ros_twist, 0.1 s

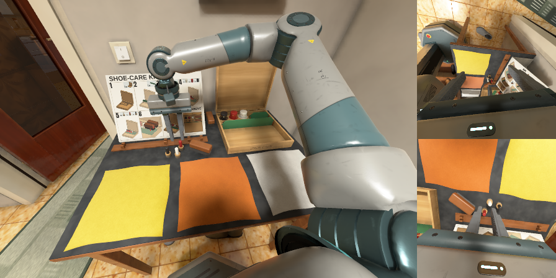R 555 -105 107, 0 -1 -100, 30 95 -1, 27. L 566 338 282, 0 -50 -87, 100 1 0, 128. Head -26 41. Camera 130 -35 460, 67 -33 -66, -43 -90 0

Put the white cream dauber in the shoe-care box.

right_twist: {linear: {x: -0.007, y: 0.016, z: -0.059}, angular: {x: 0.00, y: 0.00, z: 0.00}}
right_gripper: {position: 0.027}
left_twist: {linear: {x: 0.000, y: 0.000, z: 0.000}, angular: {x: 0.00, y: 0.00, z: 0.00}}
left_gripper: {position: 0.128}
head: {pan: 0.00, tilt: 0.00}
